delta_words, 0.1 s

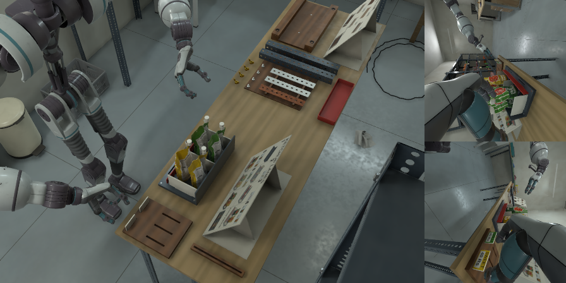R -370 1424 728, 61 70 -36, 50 1 87, 45, tips 22 13 153, 22 102 154, 8 54 93. L -69 1295 1246, 67 58 -46, 57 0 82, 89, tips 21 -3 153, 30 -113 154, 6 -113 154. Base. Camera 1499, -1 81 59, 100 1 0

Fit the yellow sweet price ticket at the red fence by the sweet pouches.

R right 6 down 8 near 3 close 1t500500500i500500500m500500500 L right 0 close 1t500500500i500500500m500500500
